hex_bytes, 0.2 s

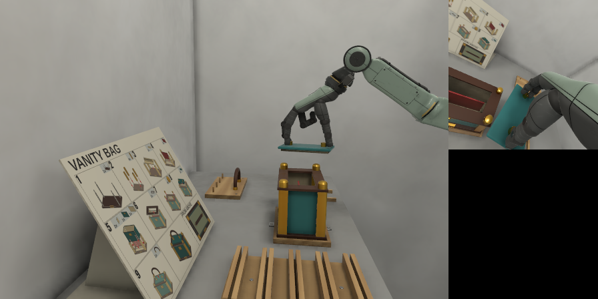R 247 160 1012, 1 100 0, -91 0 41, 102, tips 19 -6 149, 32 114 150, 6 117 150, -14 51 67. Base. Camera 373, 0 18 98, 100 1 0

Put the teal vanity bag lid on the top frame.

8867A77A77EA7FA6253DC800800800800800800800800800800800800800800800
